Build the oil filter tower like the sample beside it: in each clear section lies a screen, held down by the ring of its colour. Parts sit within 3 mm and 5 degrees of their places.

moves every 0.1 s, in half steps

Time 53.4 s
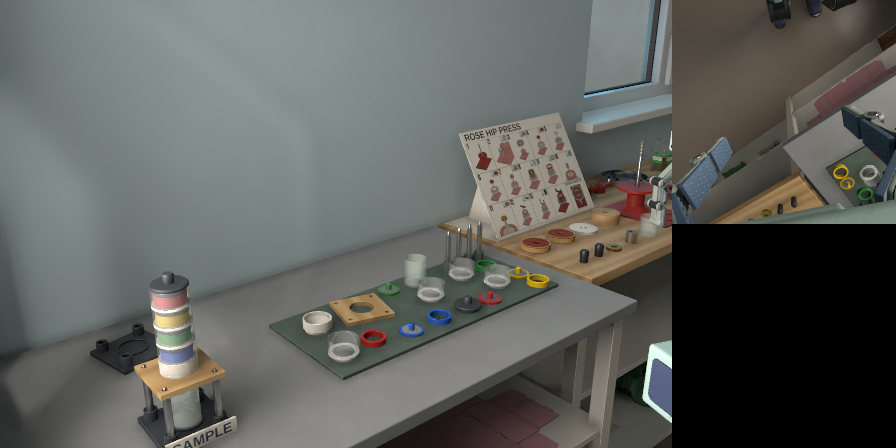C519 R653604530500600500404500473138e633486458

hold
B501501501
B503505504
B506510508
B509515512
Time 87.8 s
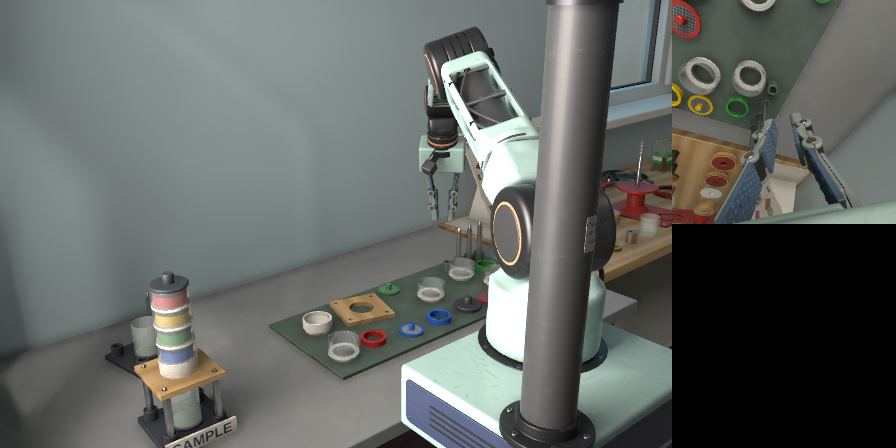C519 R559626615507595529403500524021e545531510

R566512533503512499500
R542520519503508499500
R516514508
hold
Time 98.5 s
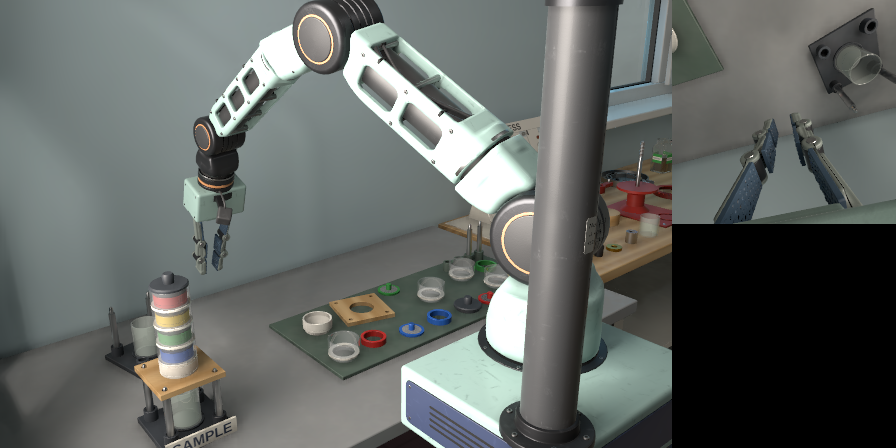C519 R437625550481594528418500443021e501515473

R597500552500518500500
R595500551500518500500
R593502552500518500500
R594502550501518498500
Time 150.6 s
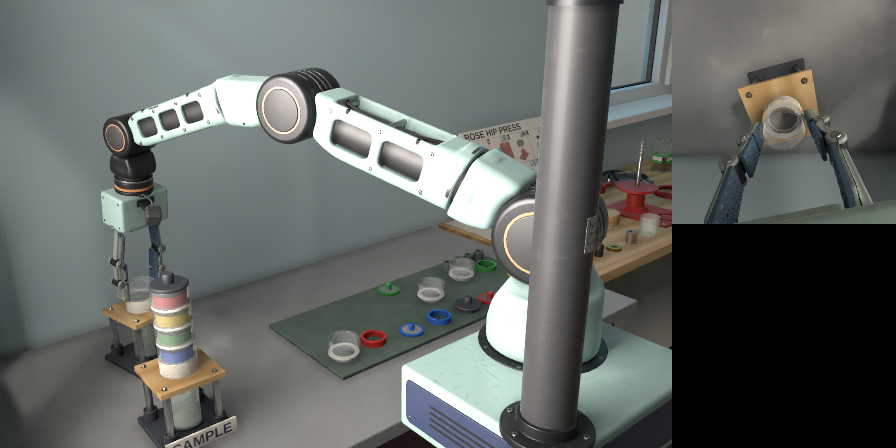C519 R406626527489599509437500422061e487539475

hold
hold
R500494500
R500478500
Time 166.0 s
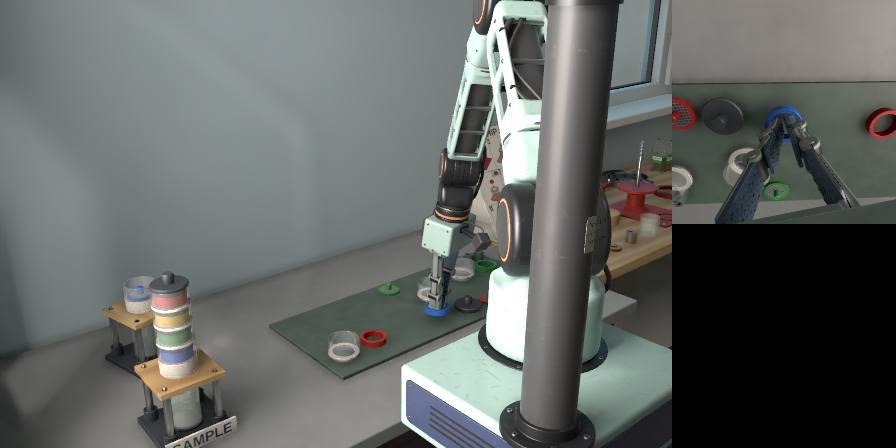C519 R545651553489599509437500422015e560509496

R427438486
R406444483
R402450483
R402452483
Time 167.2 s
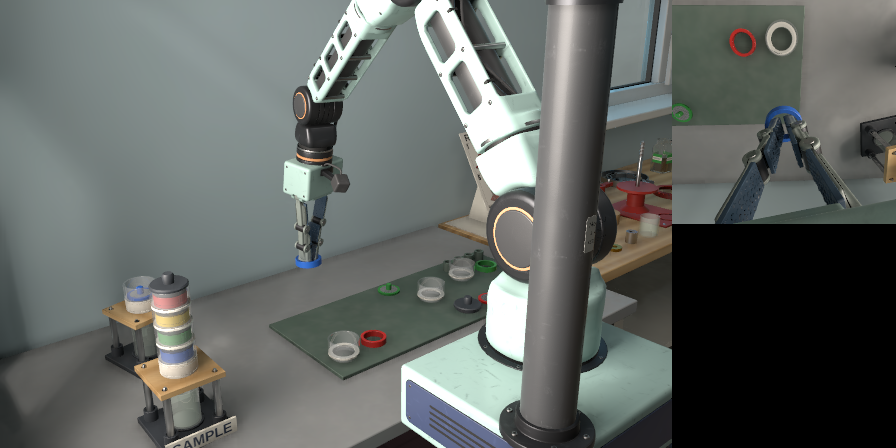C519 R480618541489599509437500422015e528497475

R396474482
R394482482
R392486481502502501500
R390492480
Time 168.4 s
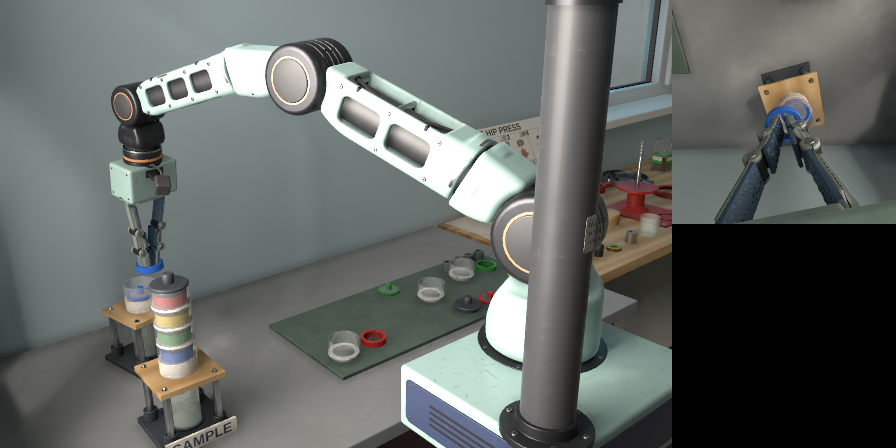C519 R410614528490599509437500423015e491529474

R459522494
R484516501
R495506502
R497502501
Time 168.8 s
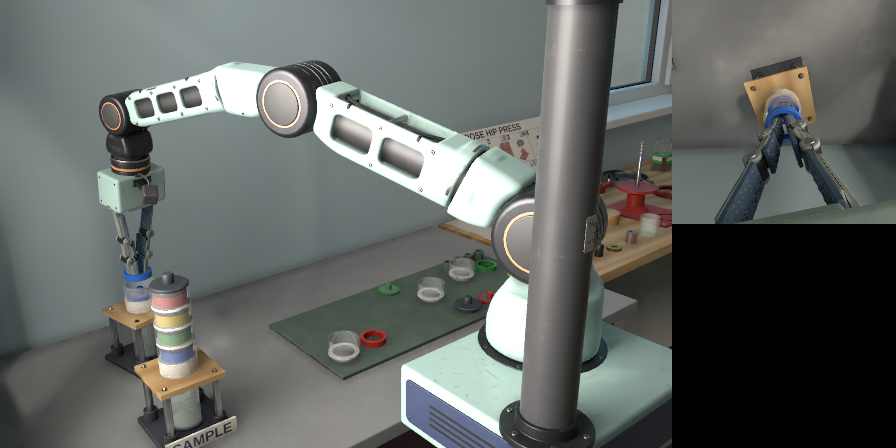C519 R406617528489599509437500423015e487536474

hold
hold
hold
R500508500
R500516500498500499500
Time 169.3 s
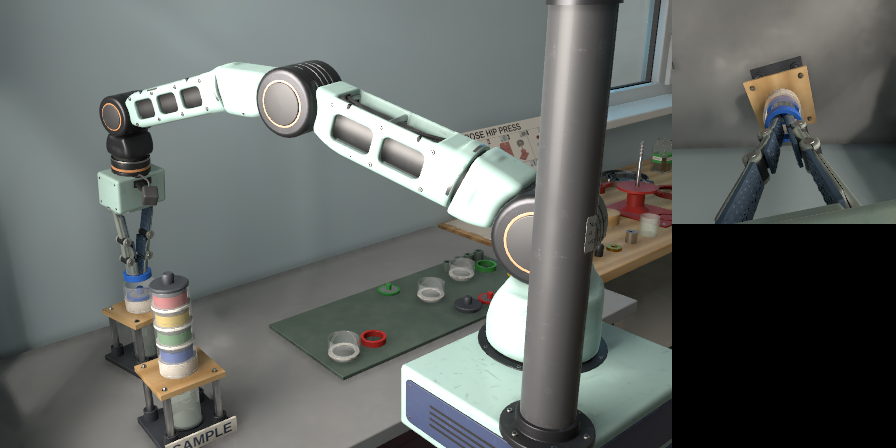C519 R406618528489599509437500423015e487536474

R500518500
R499514502
R500516500
R501518498
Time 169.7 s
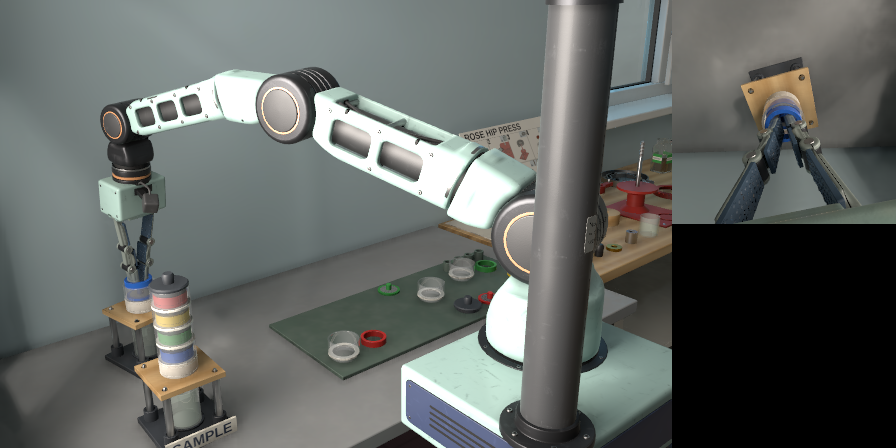C519 R406622528489599508437500423015e486539475

R501514498
hold
hold
hold
R500500500500500500491
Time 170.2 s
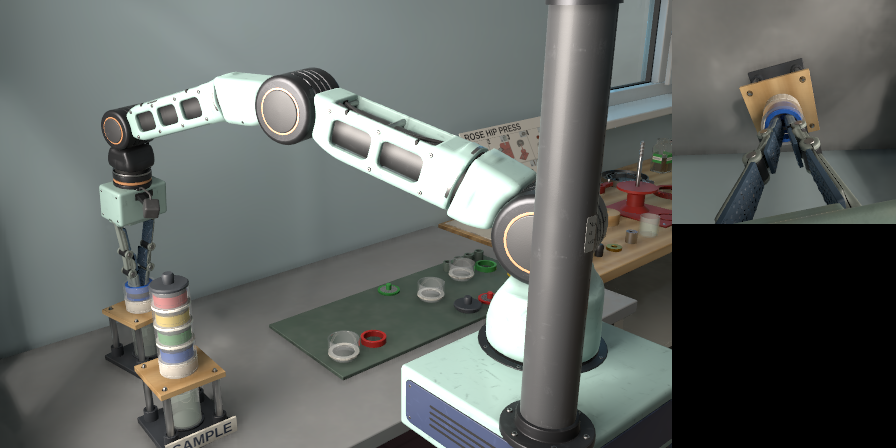C519 R406623527489599508437500423015e486539474

R500500500500500500491
R500500500500500500491
R500500500500500500495
R500500500500500500494
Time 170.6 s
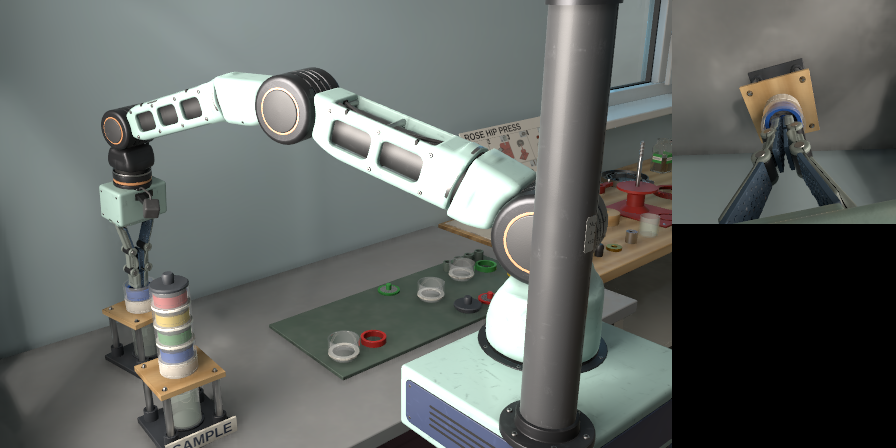C519 R406623527489599508437500423000e486539474

hold
R500496500
R500476500
R507456499500500500512
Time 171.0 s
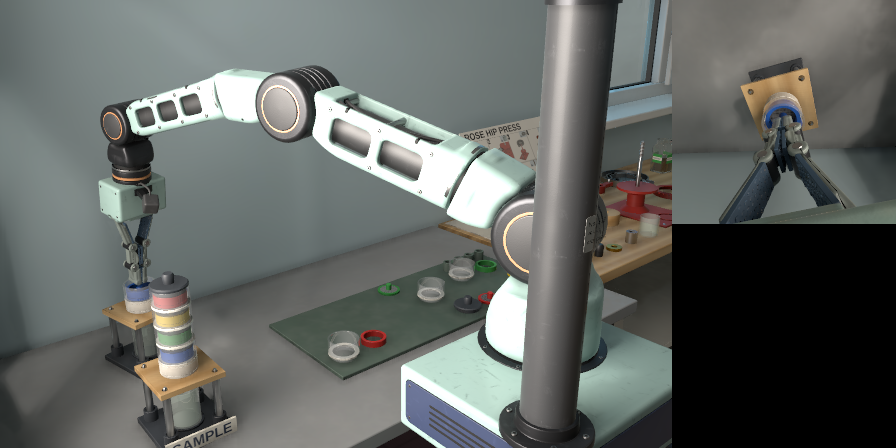C519 R406620527489599508437500423000e487538474

R537460497
R568476496502500501525
R591494494
R601506492500500500515
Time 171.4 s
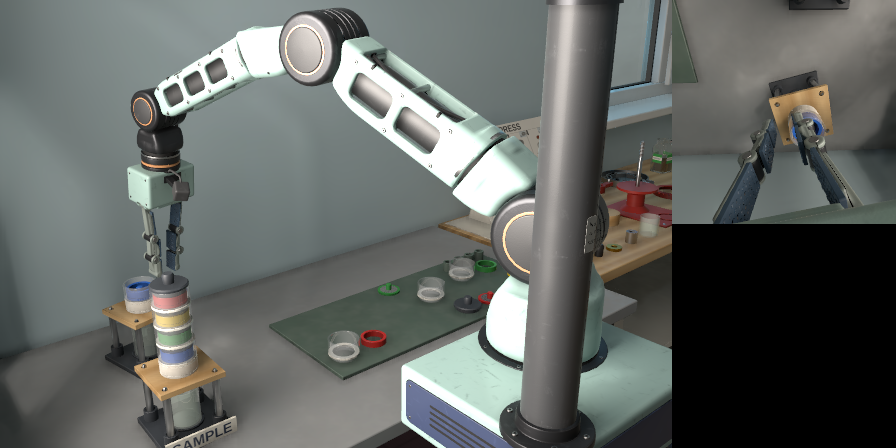C519 R419616527489599509437500423025e496520472

R606516490500500500500
R608520491500500500516
R608524491500500500500
R606528490500500500511
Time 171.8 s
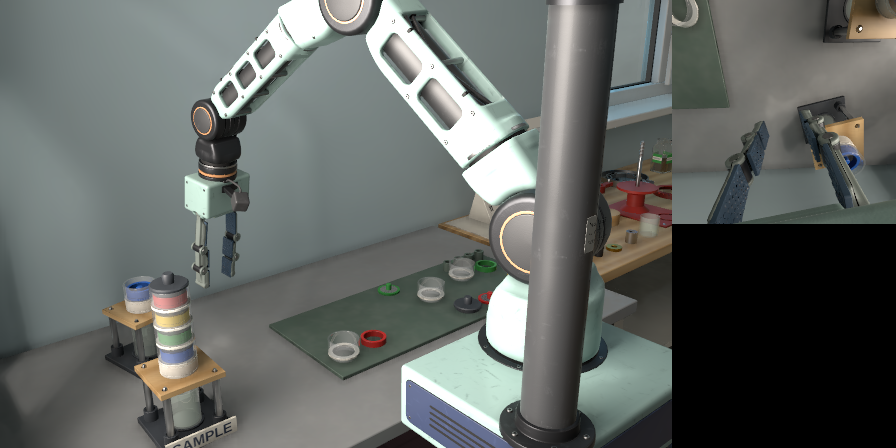C519 R445620525487599510437500423049e509505469

R605532492
R604534491500500500507
R601538492
R601540492500500500504
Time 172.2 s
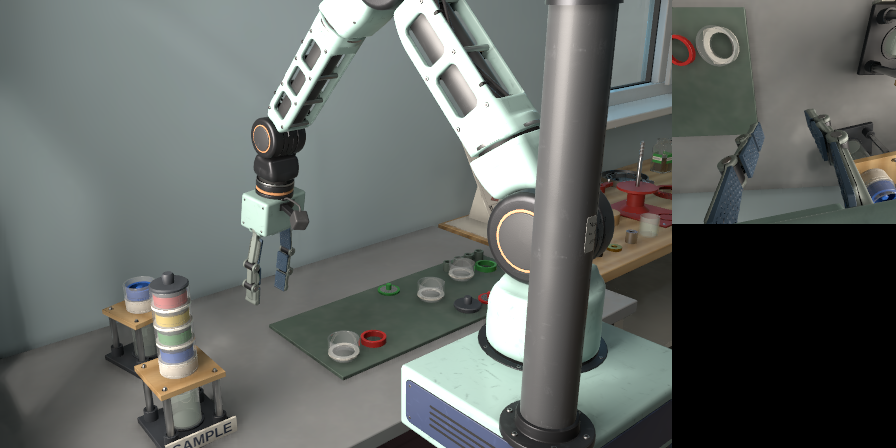C519 R467628523486598511437500423061e520498469

R598542493
R599542491500500500504
R598542493
R596542492500500500500
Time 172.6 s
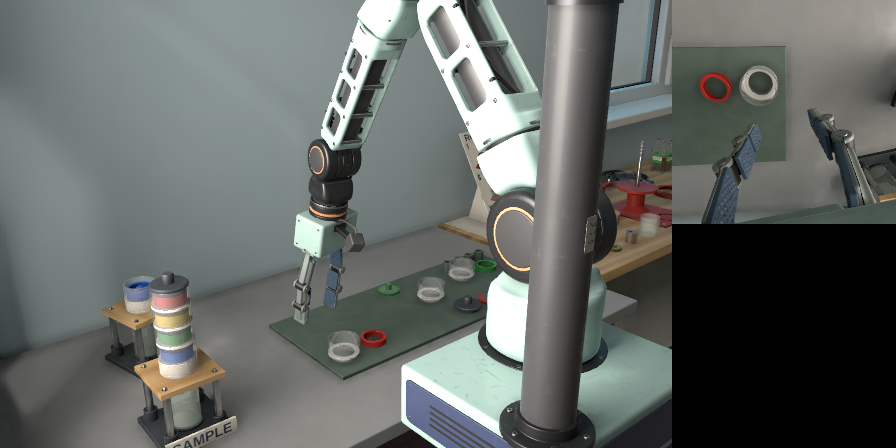C519 R489637521485598512437500423067e529495473

R576542493
R546540495500500500500
R522528499
R506510501
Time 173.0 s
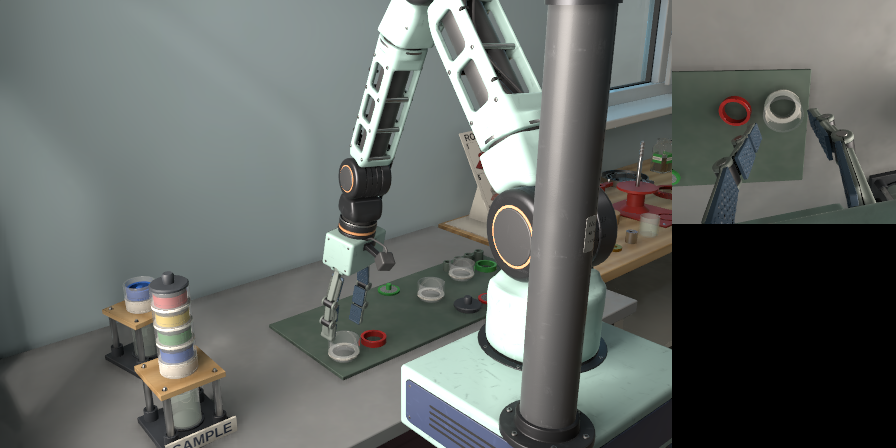C519 R498644521485598512437500423067e534497479

R501502498
hold
hold
R500512500
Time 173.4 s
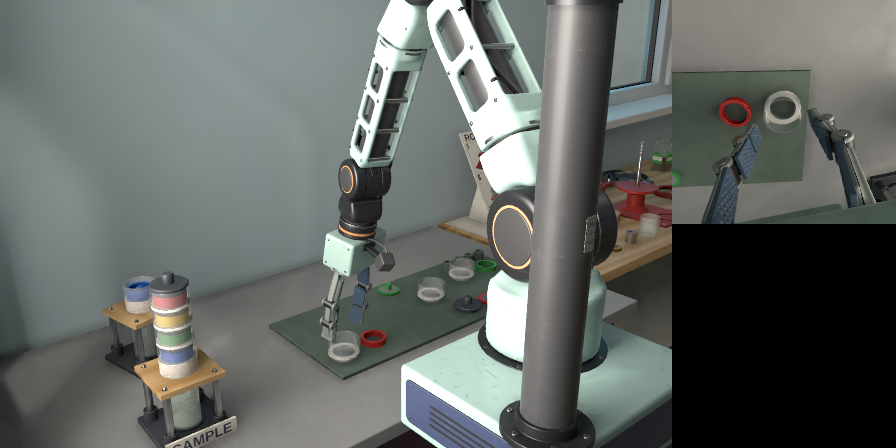C519 R498644521485598512437500423067e533498479

R500528500
R498536499
R499532497
R499524497
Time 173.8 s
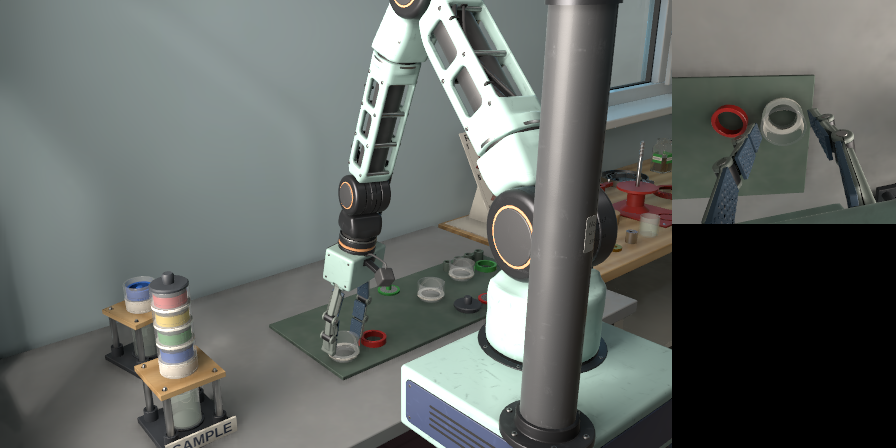C519 R498652520485598512437500423067e531502483

R500514500
hold
hold
R500500500500500500488
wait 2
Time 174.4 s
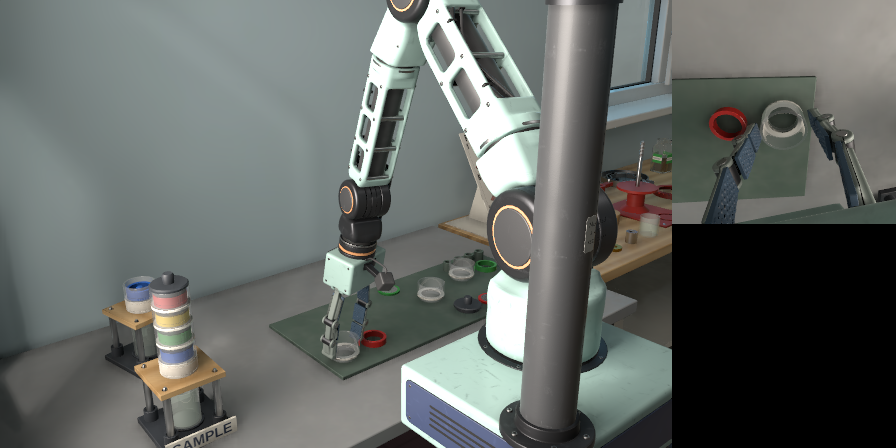C519 R498653520485598512437500423067e530503484

hold
hold
hold
hold
hold
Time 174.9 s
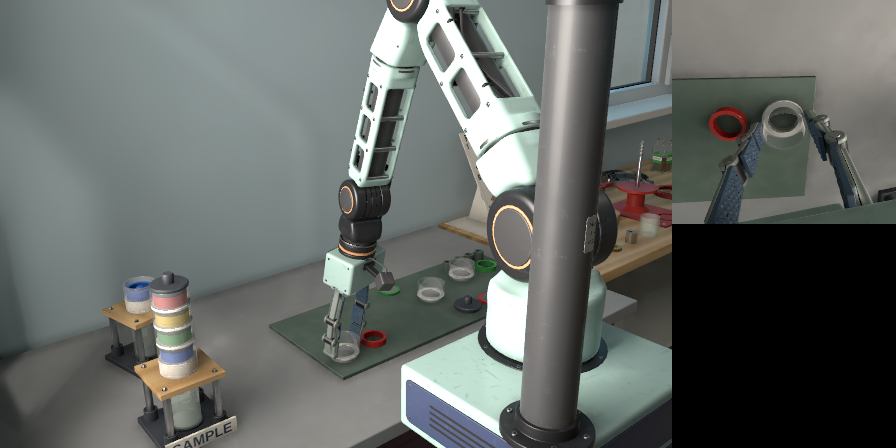C519 R498653520485598512437500423057e530503484

R498478499500500500497
R491454500
R471436502
R447430504
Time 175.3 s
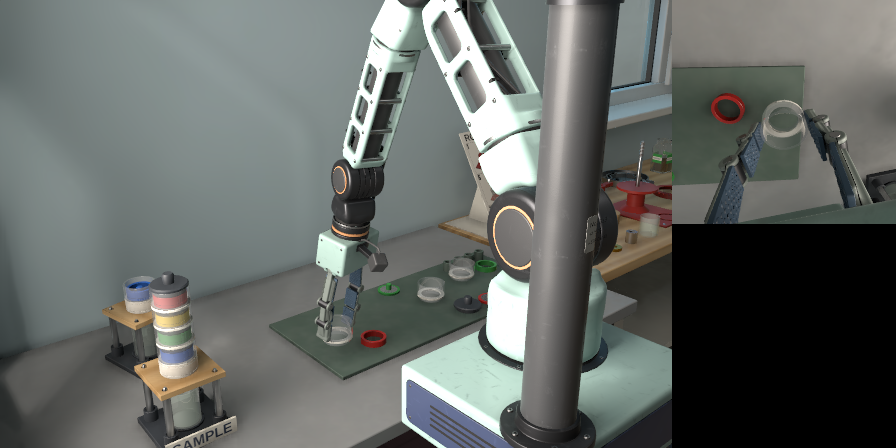C519 R494642520485598512437500423057e531498479

R429432507
R421436508
R420440507
R417440508
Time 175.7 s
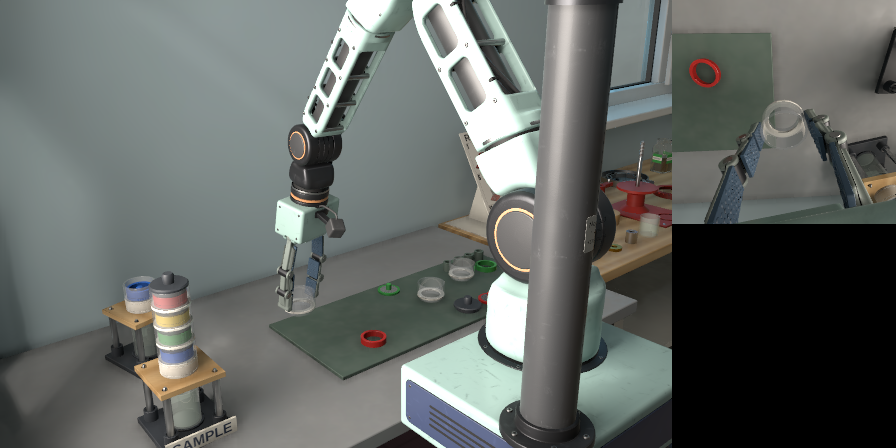C519 R476628522485598512437500423057e527494470

R415446507
R414450509
R411454507
R406458507
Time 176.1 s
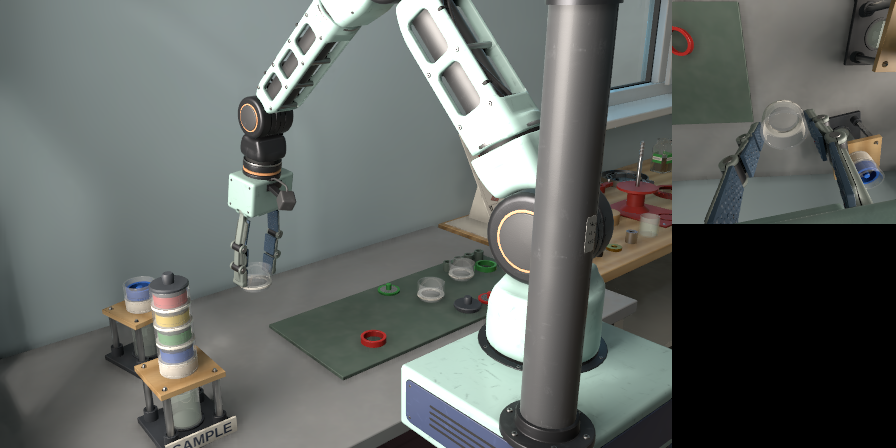C519 R457617523485598511437500423057e520496466

R404466506
R404472508502500501500
R403478510
R401482509
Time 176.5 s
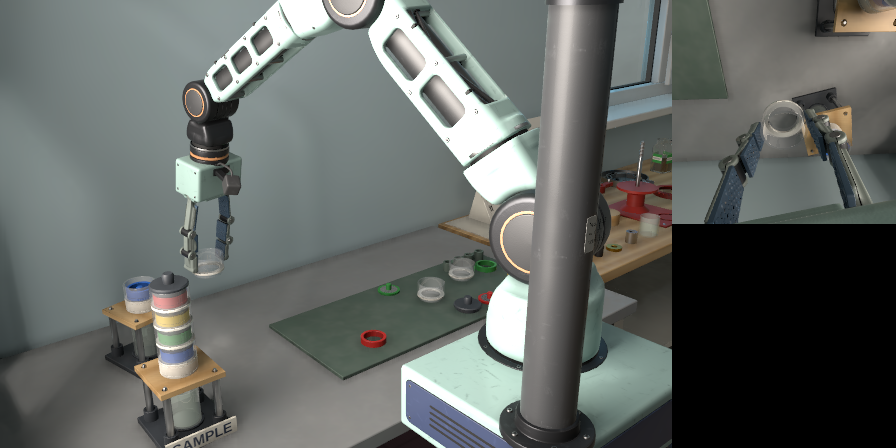C519 R436611525486598512437500423057e510503467

R399490508
R398494510
R398498510
R404500508
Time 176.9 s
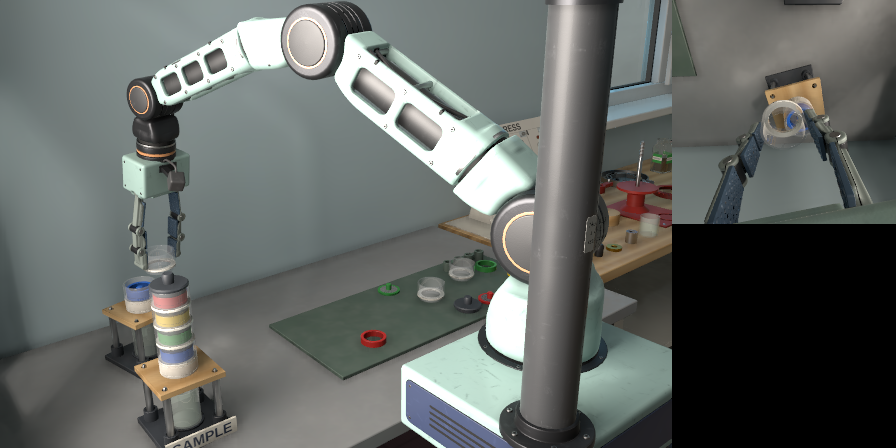C519 R414610527486598511437500423057e496518470

R430512507
R458520505
R482516505
R495508502
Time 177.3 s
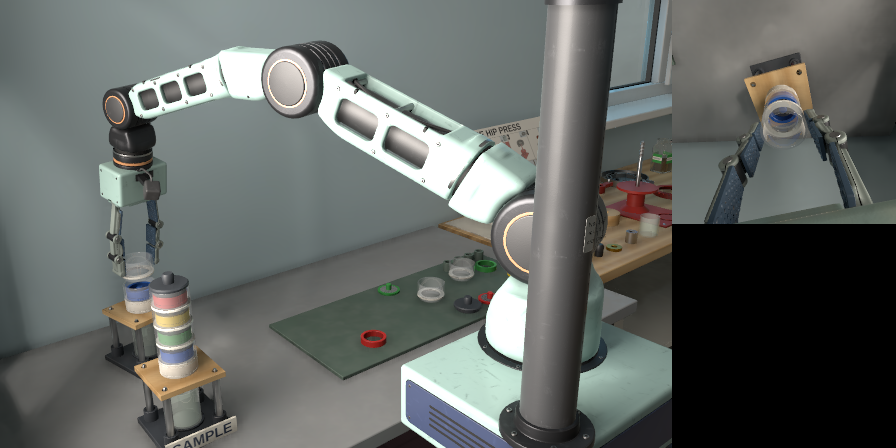C519 R406614528486598512437500423057e489530472

hold
R500500500
hold
hold
R499508502
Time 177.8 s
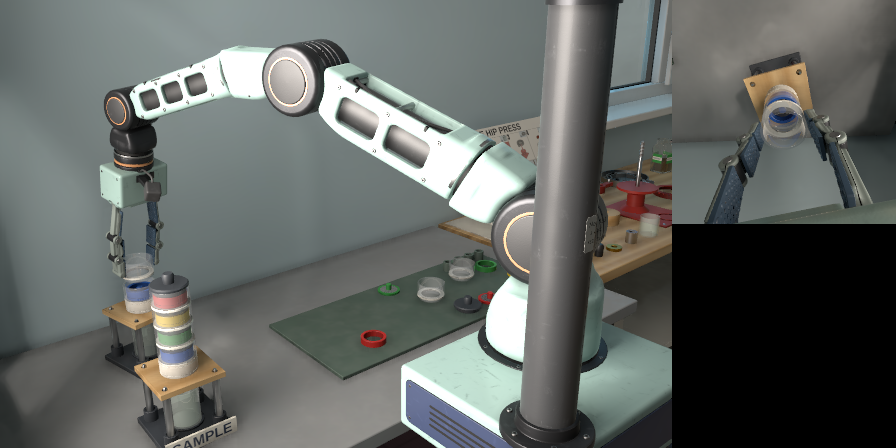C519 R406614527485598512437500422057e490529472

R500516500
R500516500
R500512500
R500512500
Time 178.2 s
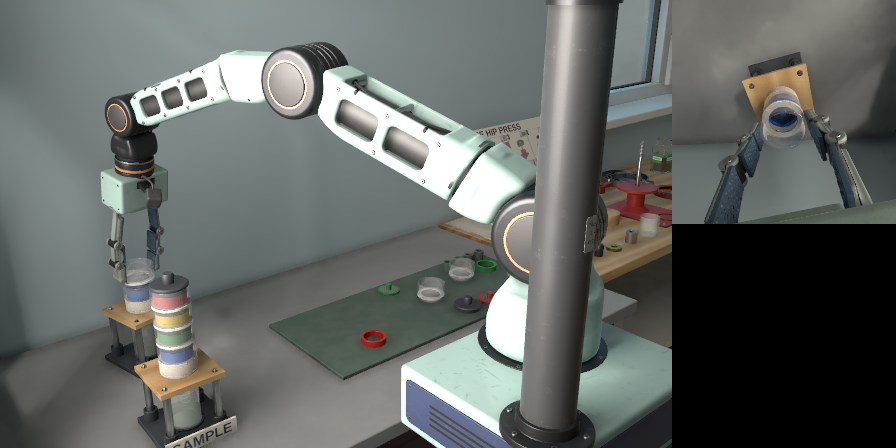C519 R406617528485598512437500422057e489530473

R501512498
hold
hold
hold
